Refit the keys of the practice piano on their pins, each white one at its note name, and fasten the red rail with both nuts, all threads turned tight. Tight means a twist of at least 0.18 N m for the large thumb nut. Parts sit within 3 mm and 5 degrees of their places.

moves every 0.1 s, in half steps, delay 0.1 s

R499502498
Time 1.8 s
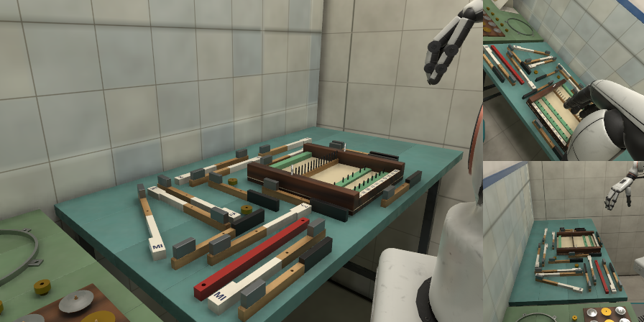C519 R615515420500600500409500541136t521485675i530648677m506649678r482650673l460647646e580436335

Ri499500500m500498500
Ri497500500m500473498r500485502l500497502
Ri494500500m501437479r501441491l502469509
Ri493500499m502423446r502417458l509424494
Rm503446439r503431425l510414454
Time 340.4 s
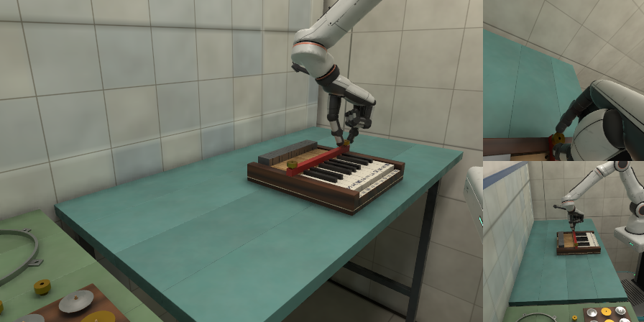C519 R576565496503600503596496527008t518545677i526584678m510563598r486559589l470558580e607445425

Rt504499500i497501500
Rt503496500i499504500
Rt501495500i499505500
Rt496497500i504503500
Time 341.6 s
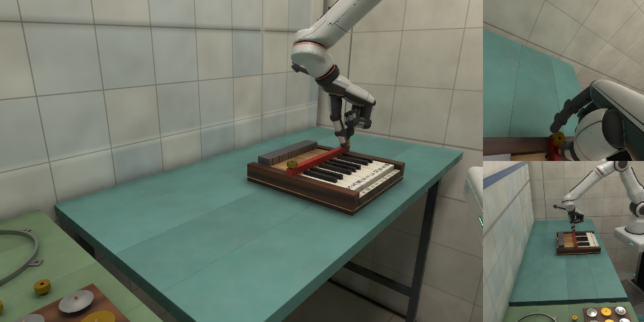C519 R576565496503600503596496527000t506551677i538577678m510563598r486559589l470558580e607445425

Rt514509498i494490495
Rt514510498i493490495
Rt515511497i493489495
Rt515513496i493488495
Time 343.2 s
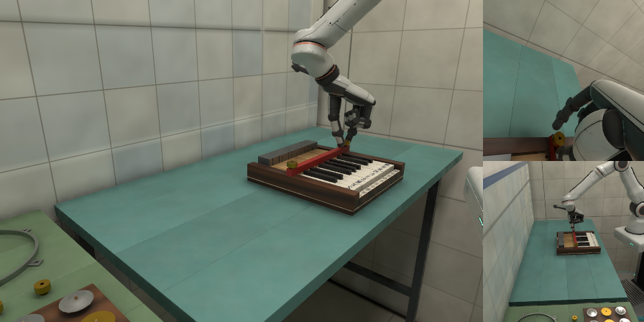C519 R576565496503600503596496527007t505545677i538584679m510563598r486559589l470558580e607445425

Rt509513498i494487496
Rt512514498i492485496
Rt513509499i495490497
Rt513509499i495490497
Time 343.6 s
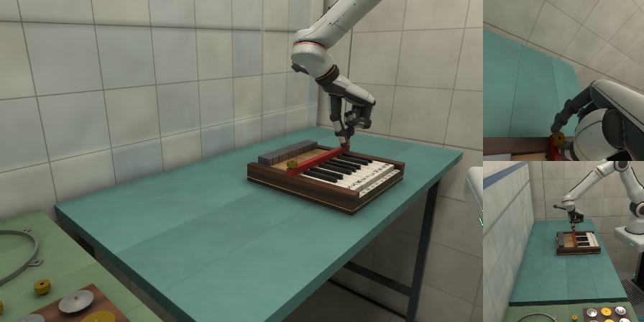C519 R576565496503600503596496527000t506552676i536577678m510563598r486559589l470558580e607445425

Rt514509498i494491495
Rt515510497i494490495
Rt515511496i493489494
Rt515513496i493488495
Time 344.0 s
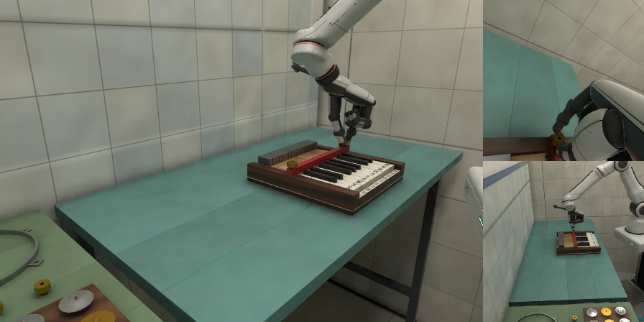C519 R576565496503600503596496527002t510548677i533580678m510563598r486559589l470558580e607444425

Rt515514496i494487495
Rt513516495i496485495
Rt511517495i499485495
Rt504499499i498502500
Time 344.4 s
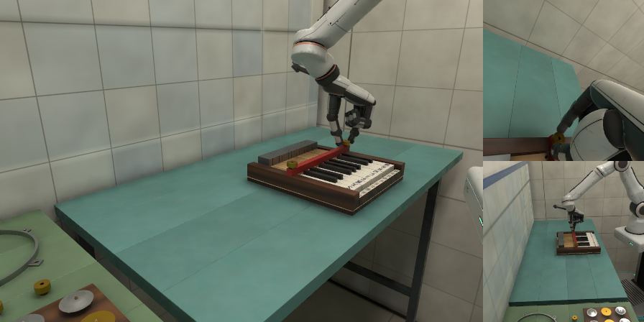C519 R576565496503600503596496527008t521544677i523585678m510563598r486559589l470558580e607445425

Rt502496500i499505500
Rt500495500
Rt494497500i505502500
Rt486501500i512499500
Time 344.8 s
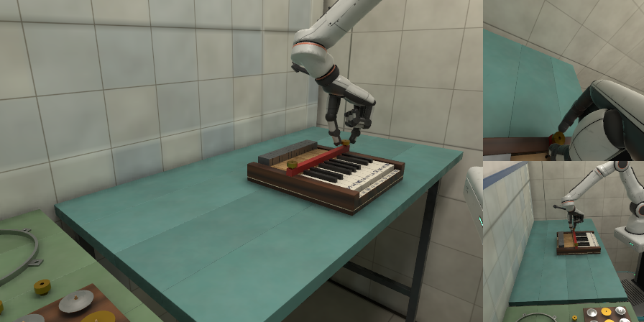C519 R576565496503600503596496527014t523540677i522589678m510563598r486559589l470558580e607445425

Rt482507500i516494500
Rt485509500i513492500
Rt495510500i505491499
Rt506513499i497488497
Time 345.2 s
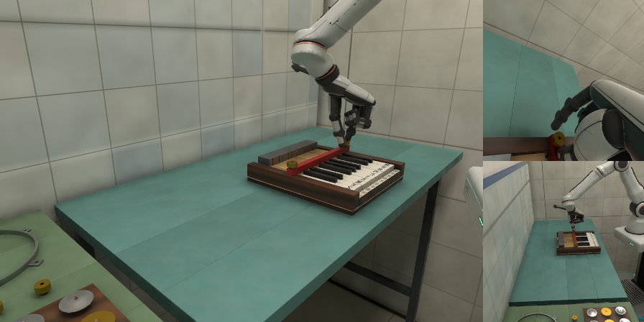C519 R576565496503600503596496527007t505545677i539584679m510563598r486559589l470558580e607445425

Rt512515498i493485495
Rt514510499i494489497
Ri494490496
Rt514509498i494490496
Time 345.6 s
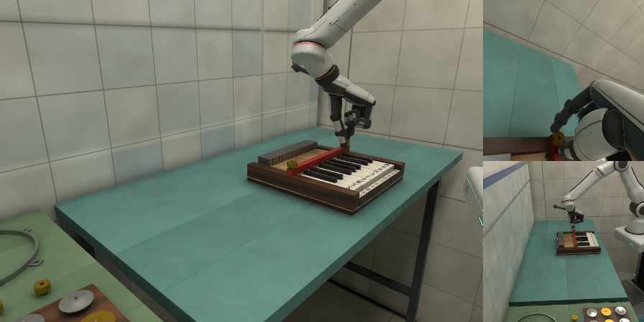C519 R576565496503600503596496527000t507551677i537578678m510563598r486559589l470558580e607445425

Rt515510497i494489495
Rt515511496i493489494
Rt516513495i493488494
Rt515514495i493487494
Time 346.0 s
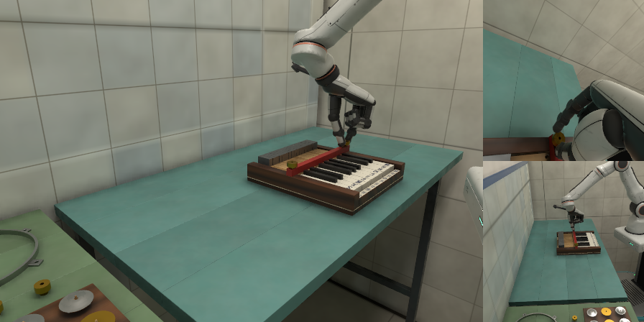C519 R576565496503600503596496527004t511547677i533581678m510563598r486559589l470558580e607445425

Rt514516495i495485495
hold
Rt502500499i497501500
Rt500497500i498504500
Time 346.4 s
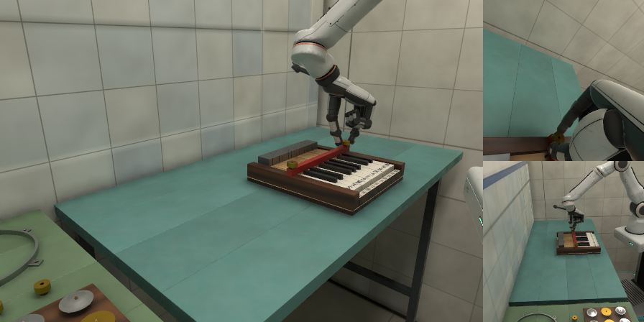C519 R576565495503600503596496527008t524544677i523585678m510563598r486559589l470558580e607445425

Rt500496500i499505500
Rt497497500i502503500
Rt489499500i509501500
Rt483504500i515496500
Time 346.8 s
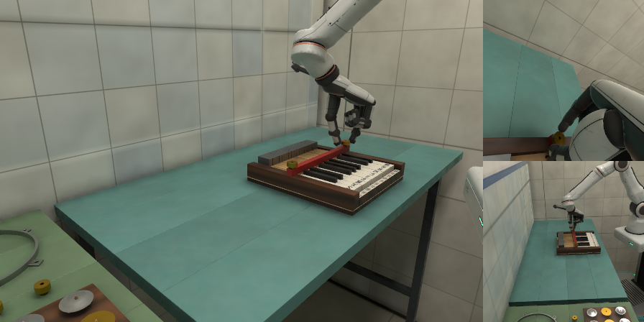C519 R576565496503600503596496527015t522540677i523589678m510563598r486559589l470558580e607445425

Rt483509500i516492500
Rt491510499i509491499
Rt502512499i500489498
Rt510514498i493486496
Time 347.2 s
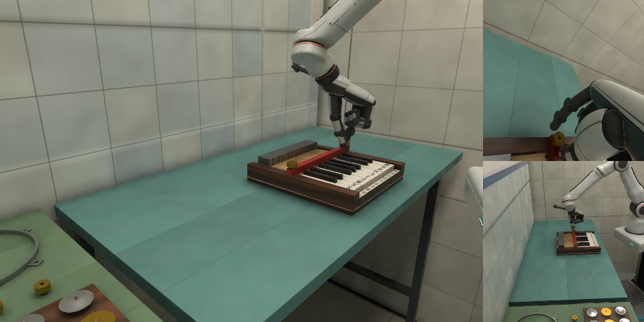C519 R576565496503600503596496527001t504549677i540580678m510563598r486559589l470558580e607445425

Rt512514498i492485495
Rt513509499i494490497
Rt514508499i495491496
Rt514509498i494491496
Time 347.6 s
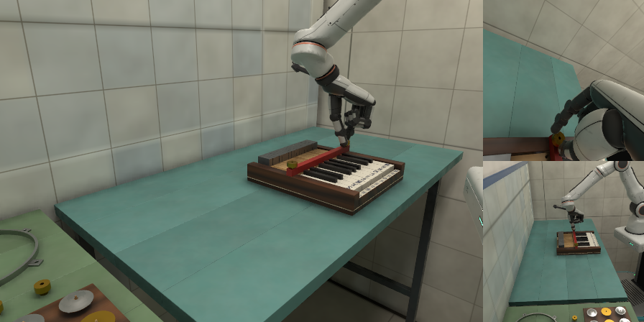C519 R576565496503600503596496527000t506552677i536577678m510563598r486559589l470558580e607445425

Rt515510497i494490495
Rt515512496i493489495
Rt515513495i493488494
Rt514515495i494486494
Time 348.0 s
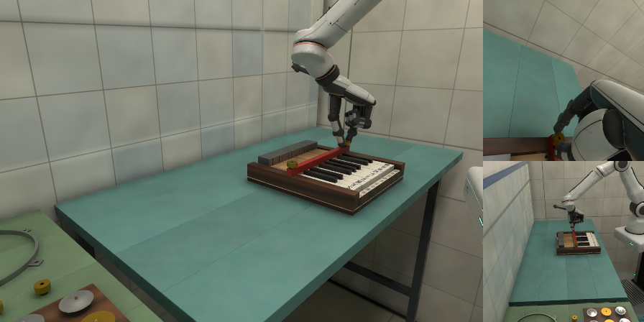C519 R576565496503600503596496527005t513546677i530583679m510563598r486559589l470558580e607445425

Rt513516495i497485495
R500502500
Rt503498500i498502500
Rt502495500i499505500
